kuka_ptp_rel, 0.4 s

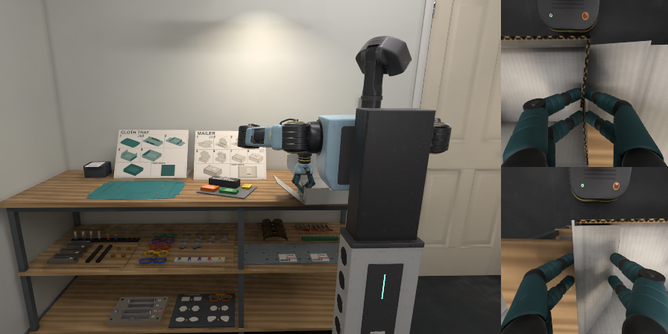R joints 90 35 -105 104 87 -75 -22, 443 -105 49, 0 0 -100, -2 100 0, 47, tips 19 -20 131, 19 43 131, -19 44 130, -19 -23 131. L joints 82 38 -96 104 81 -81 -23, 448 121 48, 1 0 -100, -1 100 0, 0, tips 18 4 129, 19 -10 125, -19 -7 125, -19 7 124. Torso joints 688. Base. Camera -952 429 514, 97 -4 -25, -4 -100 1

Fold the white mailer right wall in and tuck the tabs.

R: PTP_REL {A1 -0.25, A2 0.75, A3 -0.15, A4 -0.03, A5 -0.26, A6 0.24, A7 -0.71}
R: GRIP(38.2)
R: SET_thumb({thumb_x 0.0, thumb_y 7.2, thumb_z 0.0})
R: SET_index({index_x 0.0, index_y 3.1, index_z -1.4})
R: SET_middle({middle_x 0.0, middle_y 1.1, middle_z 1.5})
R: SET_ring({ring_x 0.0, ring_y 5.5, ring_z 0.0})
